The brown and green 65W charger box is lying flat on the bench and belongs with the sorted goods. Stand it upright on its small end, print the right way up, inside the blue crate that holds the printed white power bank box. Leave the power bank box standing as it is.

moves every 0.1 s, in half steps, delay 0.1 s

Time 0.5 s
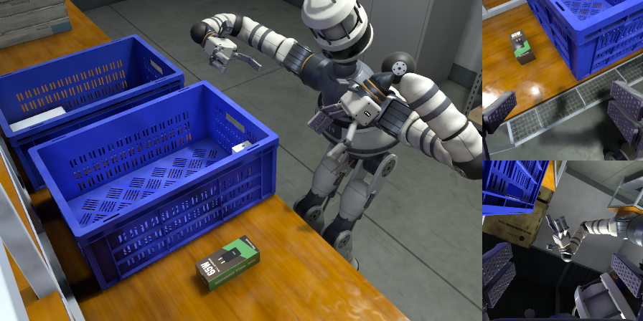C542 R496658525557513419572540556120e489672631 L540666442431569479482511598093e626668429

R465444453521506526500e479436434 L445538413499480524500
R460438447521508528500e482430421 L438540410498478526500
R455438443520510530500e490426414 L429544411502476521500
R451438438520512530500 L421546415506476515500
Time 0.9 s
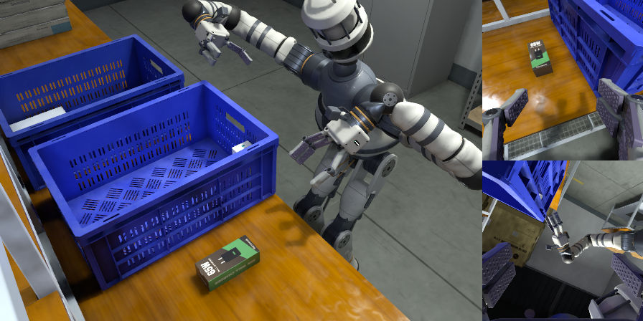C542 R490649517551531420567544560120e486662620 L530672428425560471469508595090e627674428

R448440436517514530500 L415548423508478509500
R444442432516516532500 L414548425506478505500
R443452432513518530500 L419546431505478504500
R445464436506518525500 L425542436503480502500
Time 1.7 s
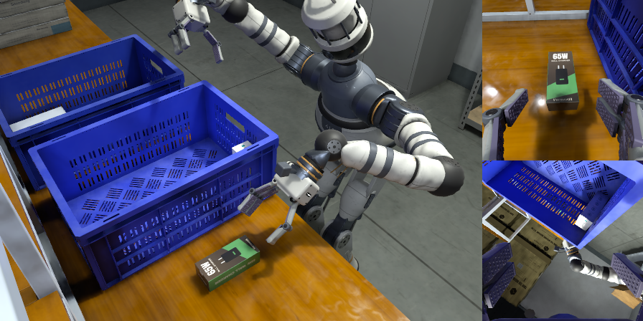C542 R470634494522553418562558554120e491641587 L502688403432559456446500584090e606675425

hold
L500500500
hold
L498504499
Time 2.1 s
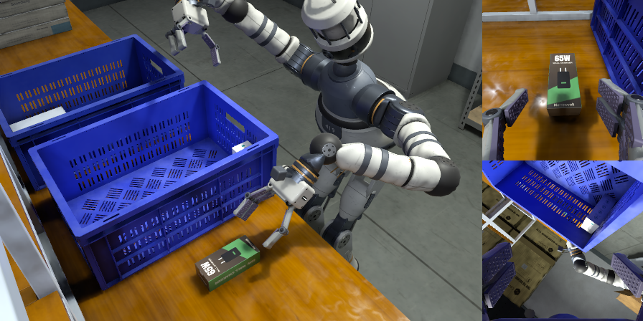C542 R470634494520552417562559552120e490641588 L502688402432558455445500584090e605675425

L491520496502498501500
R500500500 L482540491
L474554485500496500500e480526497
L470558483
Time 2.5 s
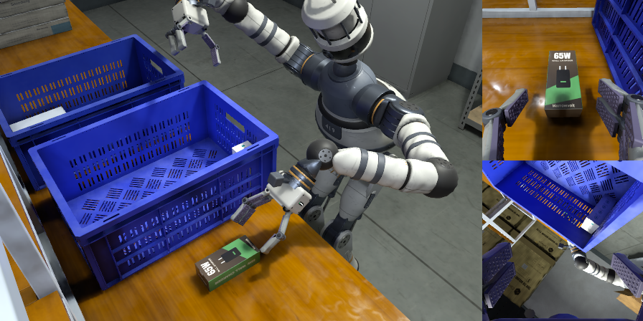C542 R470634494520552417562559552120e490641588 L500693401432558455445500583090e604676425

L472550484499498502500
L478538486499500502461
L487522490
L494510495
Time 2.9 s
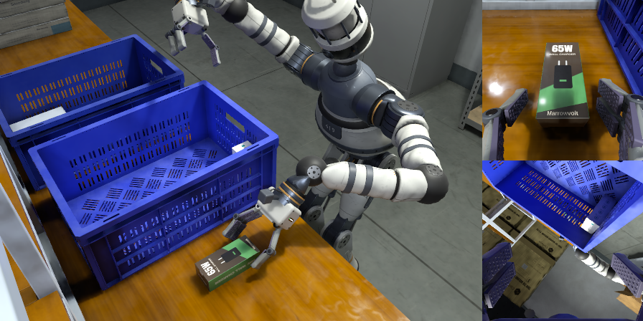C542 R470634494520552417562559552120e490641588 L495702398433558454443500583090e600680425

hold
hold
L500500500
hold
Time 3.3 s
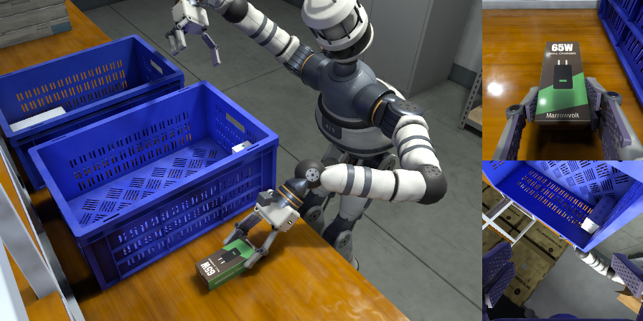C542 R470634494520552417562559552120e490641588 L494702398433558454444500583057e600681425

hold
L500500500502500501494
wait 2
L502482501
L502460501498502499500
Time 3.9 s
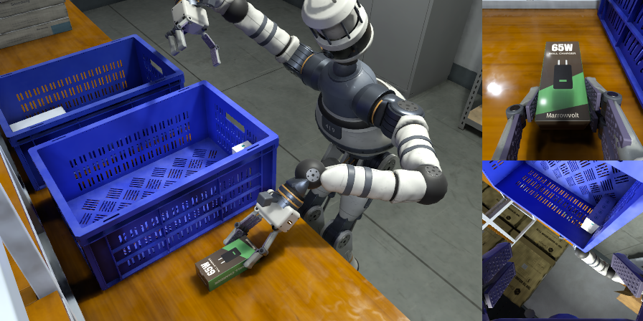C542 R470634494520552417562559552120e490641588 L494702398432558454444499583057e600681425

L503432502497508500500
L505416504494512501500
L504400501492520501500
L503390500490526500500
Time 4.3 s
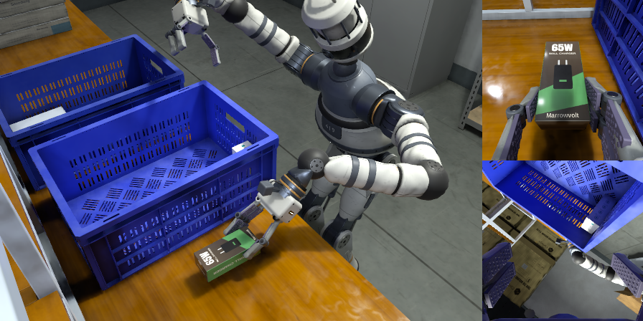C542 R470634494520552417562559552120e490641588 L495690398430557457448501586057e600675425

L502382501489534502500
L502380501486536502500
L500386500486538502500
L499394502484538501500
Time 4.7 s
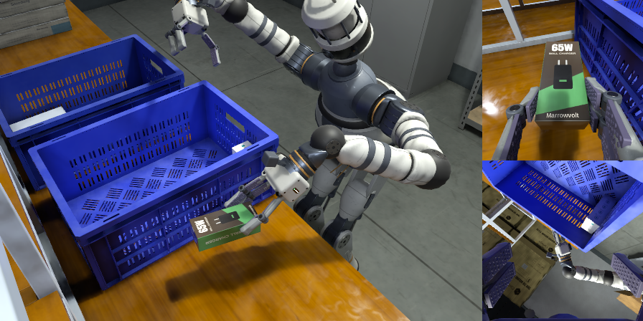C542 R470634494520552417562559552120e490641588 L495668398422555470469508595057e598668428

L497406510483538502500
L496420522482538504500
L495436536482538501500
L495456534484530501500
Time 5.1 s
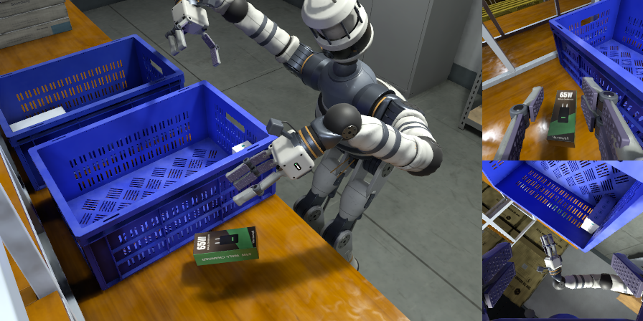C542 R470634494520552417562559552120e490641588 L495652400416552483490516598051e593663430

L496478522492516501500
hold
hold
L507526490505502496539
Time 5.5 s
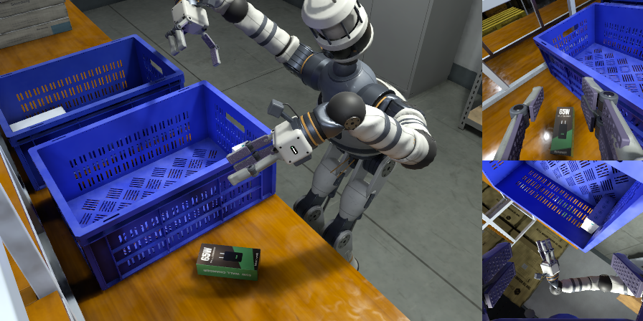C542 R470634494520552417562559552120e490641588 L494646405414551492504522597051e591660432

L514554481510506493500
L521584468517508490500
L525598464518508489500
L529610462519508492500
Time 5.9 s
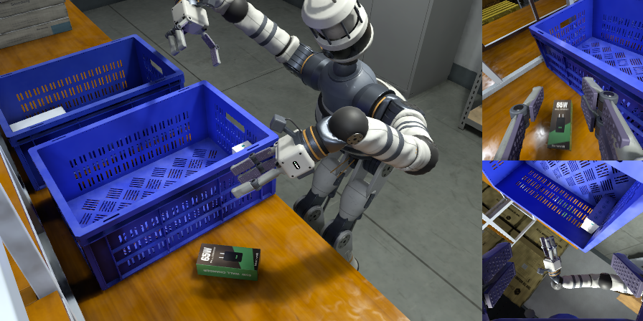C542 R470634494520552417562559552120e490641588 L497657401416555499508515599053e593666429

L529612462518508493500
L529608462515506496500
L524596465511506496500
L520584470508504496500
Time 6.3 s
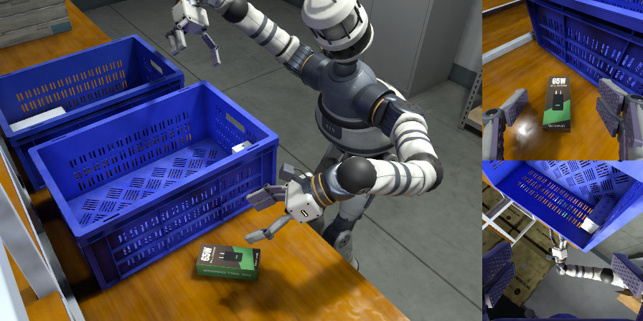C542 R470634494520552417562559552120e490641588 L502675395418557508512505599090e597674426

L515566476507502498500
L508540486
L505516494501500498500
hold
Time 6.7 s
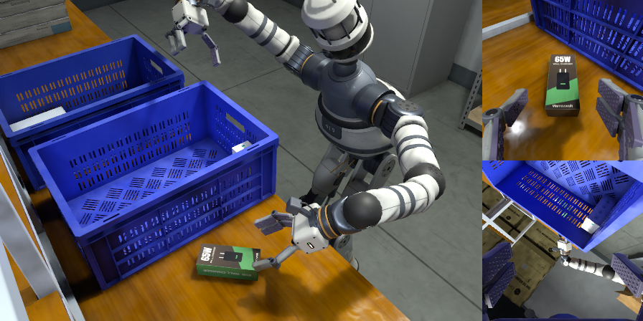C542 R470634494520552417562559552120e490641588 L505689390419558512514500599090e599680425

hold
hold
L489518502
L479538504500502500500
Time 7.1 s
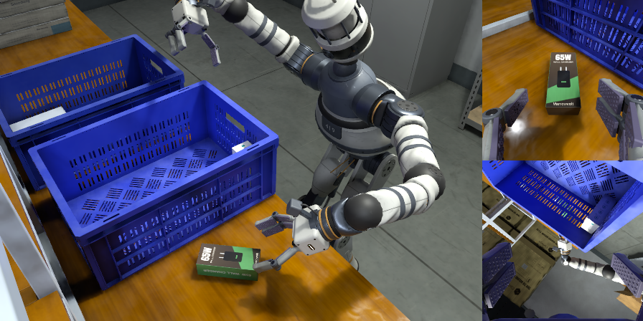C542 R470634494520552417562559552120e490641588 L505689390420558512514500599090e598680425

L468554506
L465554506
L468546506
L474538505500500500461
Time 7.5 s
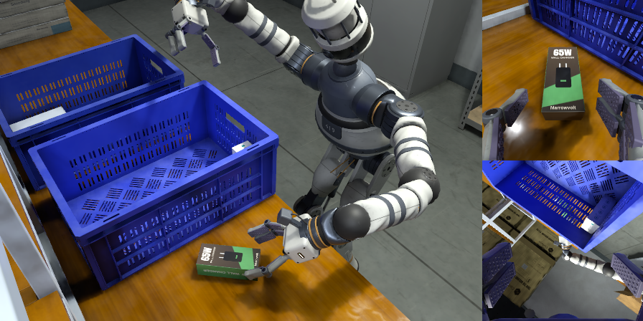C542 R470634494520552417562559552120e490641588 L500697391420558513515500599090e596683425

L483522502
L490512500
hold
L500502500
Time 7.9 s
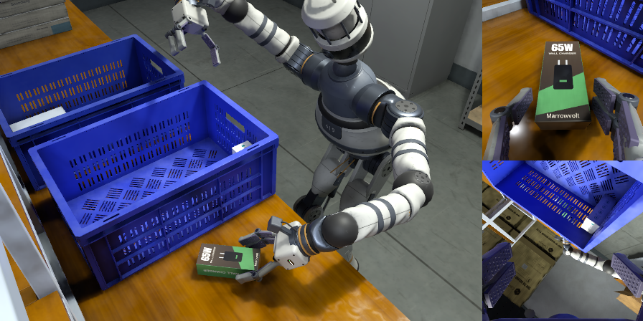C542 R470634494520552417562559552120e490641588 L496702391420558513516500599069e593685425

hold
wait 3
L503482500
L506462502497500500500
L510434503496502502500
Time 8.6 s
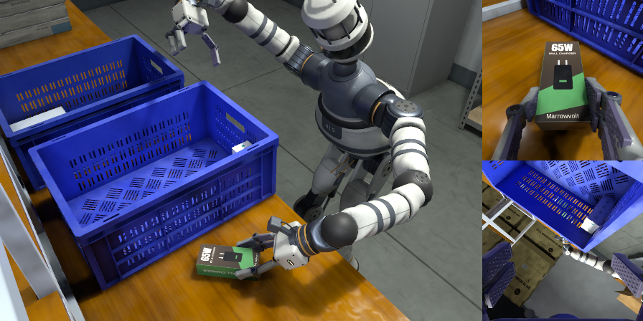C542 R470634493520552417562559552120e490641588 L496701391420558513515500599057e593684425

L515420506495502504500
L520404510494502505500
L523396513490504507500
L528388516486504509500
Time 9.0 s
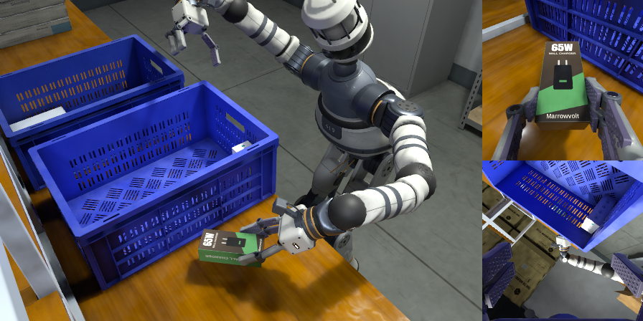C542 R470634494520552417562559552120e490641588 L499688392419558512516503599057e594679426

L531386519483506510500
L532386521483506510500
L529388527482508511500
L521398546479514512500
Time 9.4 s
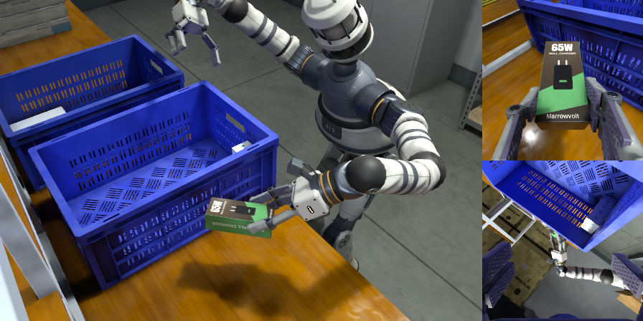C542 R470634494520552417562559552120e490641588 L505667395416554508519514597057e598671427

L512406567476520512500
L498424586476526512500
R501500498500500500466 L487444600476528512500
R509504484503496500500 L475466609476532509500
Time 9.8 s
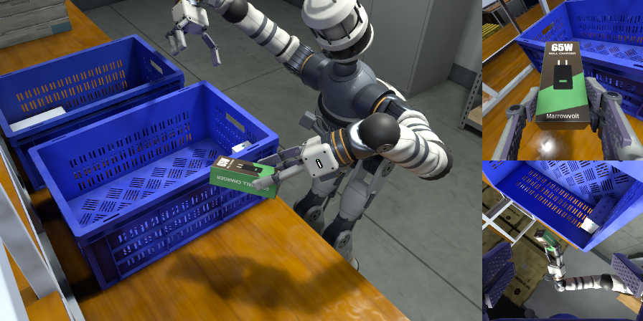C542 R470634494520552417562559552120e490641588 L507649407414550510528530591057e600665428

R519508469504492501500 L470480613477534507500
R520514450504490501500 L464490613478534506500e472500504
R515518441503490500500 L462498609481532506500
R507518438502492497500 L463506602482530504500
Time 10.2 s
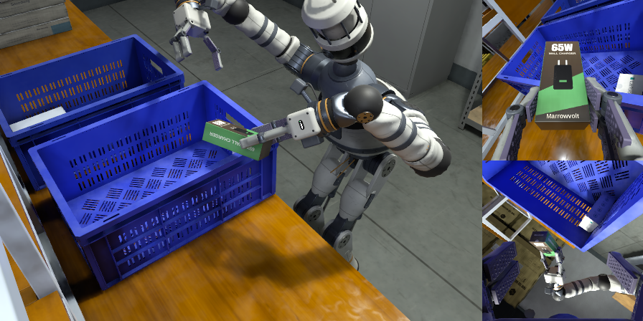C542 R473636487524554420559558556091e491641579 L501644430415548521545547576057e596664429

R505516441501494498500 L466506592484528505500
R501516448501496498500 L473508575488522503500
R501514456 L478508559492518504500
R501508473498498499500 L486506535496510502500
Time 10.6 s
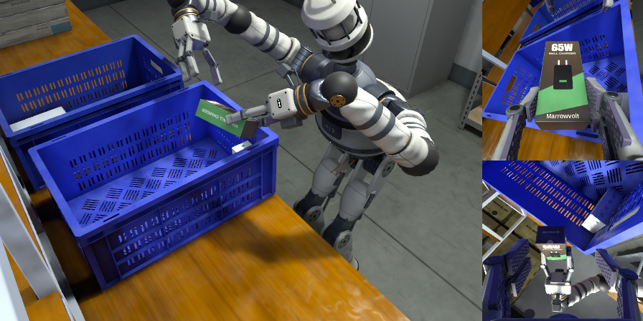C542 R474639478528555421558556560086e493643569 L495645445418549529555555563057e592663430

hold
L500498503500502500500
hold
hold
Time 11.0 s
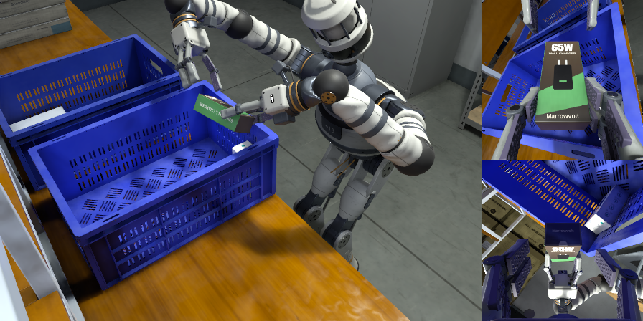C542 R474640474529555421557556560086e493644565 L494646450419549533558556559057e590663431

hold
R504514481
R511528463500502500500
R517540448
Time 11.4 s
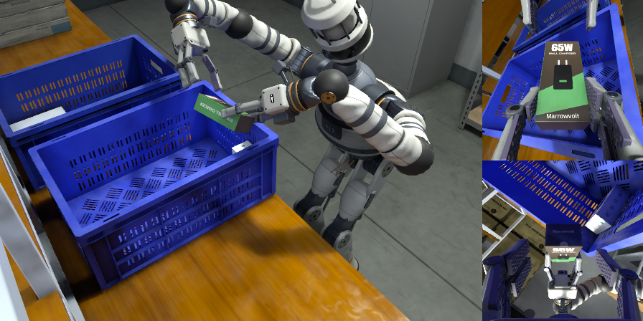C542 R474641472529554421557556560086e493644564 L494646450419549533558556559057e590663431

R517538448498502499500
R515532456
R512526464497500500465
R507516478
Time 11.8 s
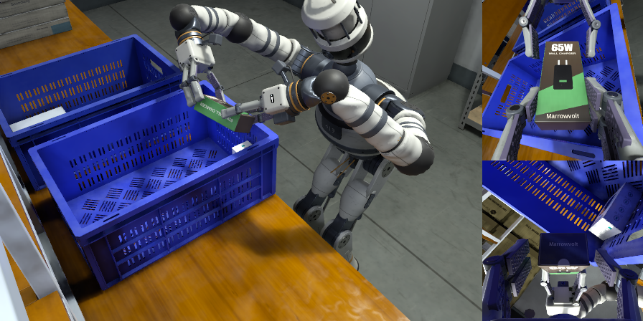C542 R477648464528554421558556559086e493646561 L494646450419549533558556559057e590663431

R504508488
hold
R501500498
hold
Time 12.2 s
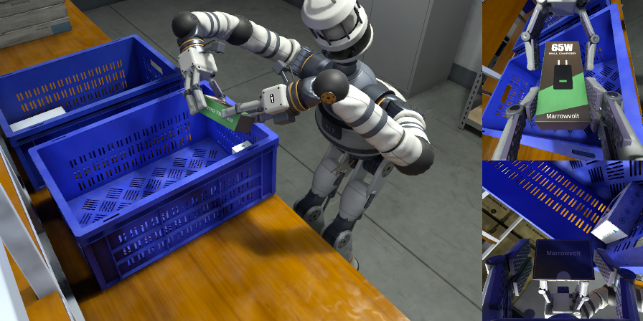C542 R478650461528554420558557559075e493647560 L494646450419549533558556559057e590663431

hold
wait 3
L500502500500500500527
hold
hold
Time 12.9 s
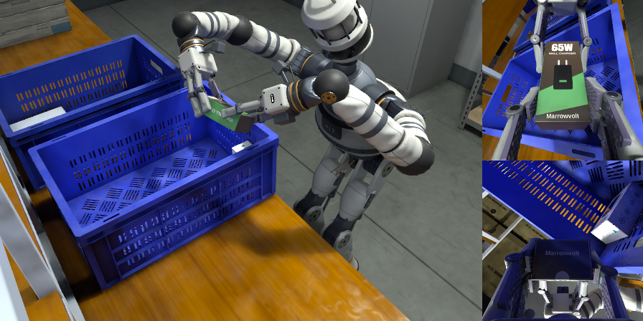C542 R478650461528554420558557559057e493647560 L494646450419549532557557559060e590664431

hold
hold
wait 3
R485496516500498503500 L524484491
R470494530502498507500 L550468480
